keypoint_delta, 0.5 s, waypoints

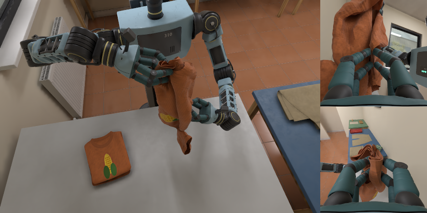R -9 381 348, 93 35 -13, -13 -2 -99, 2, tips 16 -6 131, 19 12 132, -19 9 132, -19 -8 131. L 61 607 378, -84 -55 1, 12 -16 98, 0, tips 19 4 132, 19 -11 132, -19 -8 132, -19 7 133. Base. Camera 1753, -5 84 53, 100 6 0

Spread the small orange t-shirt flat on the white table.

R478523495499500495500500504t502529481i500459469m500460468r500538470 L559456523475545469483544469t500470479i500542469m500541467r500459467 B500500500
